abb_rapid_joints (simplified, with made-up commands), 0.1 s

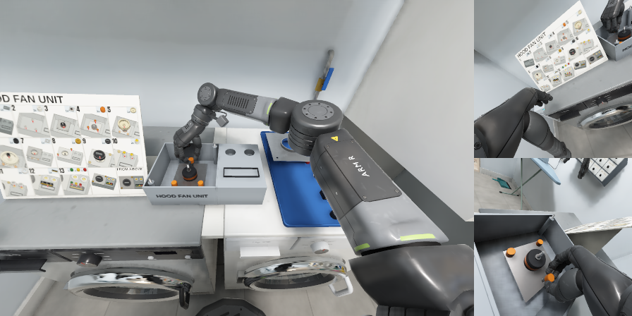R joints 106 16 -103 54 138 -73 -72, 584 -33 56, -1 0 -100, -21 98 0, 10, tips 15 33 124, 24 58 125, 6 57 125, -10 43 57, -22 41 52. L joints 124 100 -74 124 97 -92 20, 332 421 204, 0 0 -100, -100 9 0, 96, tips 15 12 123, 21 -106 124, 4 -106 125, -13 -107 122, -28 -104 102. Torso joints 203. Base. Head -20 35. Camera 143 -28 444, 69 -28 -67, -34 -94 5
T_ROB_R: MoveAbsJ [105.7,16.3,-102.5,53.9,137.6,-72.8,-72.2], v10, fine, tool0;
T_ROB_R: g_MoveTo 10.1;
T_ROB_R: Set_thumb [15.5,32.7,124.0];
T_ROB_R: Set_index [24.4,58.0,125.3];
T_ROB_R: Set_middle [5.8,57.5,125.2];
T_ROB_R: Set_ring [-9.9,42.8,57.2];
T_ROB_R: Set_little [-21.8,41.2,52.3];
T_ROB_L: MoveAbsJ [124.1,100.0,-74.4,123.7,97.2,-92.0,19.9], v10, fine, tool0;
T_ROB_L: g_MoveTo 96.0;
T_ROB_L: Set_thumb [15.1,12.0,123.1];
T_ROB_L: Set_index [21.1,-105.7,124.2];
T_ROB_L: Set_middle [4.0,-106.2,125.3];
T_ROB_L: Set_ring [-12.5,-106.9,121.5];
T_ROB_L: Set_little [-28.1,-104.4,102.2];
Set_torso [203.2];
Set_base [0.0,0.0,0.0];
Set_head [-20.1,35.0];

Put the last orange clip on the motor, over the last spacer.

T_ROB_R: MoveAbsJ [105.4,16.5,-102.5,54.3,137.3,-72.4,-72.2], v30, fine, tool0;
T_ROB_R: g_MoveTo 0.0;
T_ROB_R: Set_thumb [16.0,40.0,122.5];
T_ROB_R: Set_index [23.7,54.9,124.3];
T_ROB_R: Set_middle [5.7,53.9,123.6];
T_ROB_R: Set_ring [-10.0,43.0,57.0];
T_ROB_R: Set_little [-21.4,41.2,52.3];
